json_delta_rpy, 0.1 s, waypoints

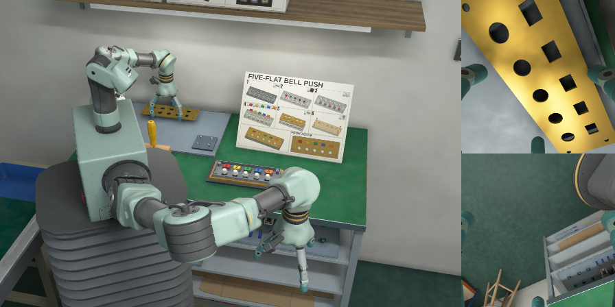R 383 -436 277, 0 0 -100, 0 100 0, 142, tips 0 -82 147, 71 41 147, -71 41 147. L 305 696 36, -1 -3 -100, 49 87 -3, 120, tips 0 67 147, 59 -34 147, -59 -34 147. Base. Camera -16 -1226 1254, 24 76 -60, 96 -30 0

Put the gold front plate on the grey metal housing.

{"right": {"rotation": {"roll": 0.0, "pitch": -0.1, "yaw": 0.0}}, "left": {"position": {"x": -0.4, "y": -0.8, "z": -1.9}, "rotation": {"roll": 0.0, "pitch": -0.1, "yaw": -0.4}, "grip": 0.80, "thumb": {"thumb_x": 0.0, "thumb_y": 2.0, "thumb_z": 0.0}, "index": {"index_x": -4.0, "index_y": 2.0, "index_z": 0.0}, "middle": {"middle_x": 5.1, "middle_y": 3.5, "middle_z": 0.0}}, "base": {"forward": 0.1, "left": 0.1, "turn_left": -0.1}}
